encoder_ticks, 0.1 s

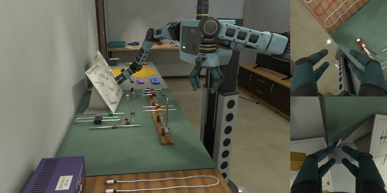R joints 64 82 -140 59 68 48 -39, 379 -657 66, 85 3 -53, 9 98 20, 16, tips 19 -16 131, 19 16 131, -19 16 131, -19 -16 131. L joints 109 107 -94 132 -85 106 -31, 295 408 314, -2 1 -100, 56 -83 -2, 50, tips 19 33 131, 19 -33 131, -19 -33 131, -19 33 131. Torso joints 747. Base. Camera 817 1126 579, -34 -88 -33, -93 36 -1
2775,2983,459,2718,2820,2592,1600,16,19,-16,131,19,16,131,-19,16,131,-19,-16,131,3294,3269,977,3545,1086,3250,1699,50,19,33,131,19,-33,131,-19,-33,131,-19,33,131,747,0,0,2048

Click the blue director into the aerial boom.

2741,2965,487,2702,2831,2591,1600,16,19,-16,131,19,16,131,-19,16,131,-19,-16,131,3293,3268,977,3546,1086,3249,1700,50,19,34,131,19,-33,131,-19,-32,131,-19,32,131,747,0,0,2048
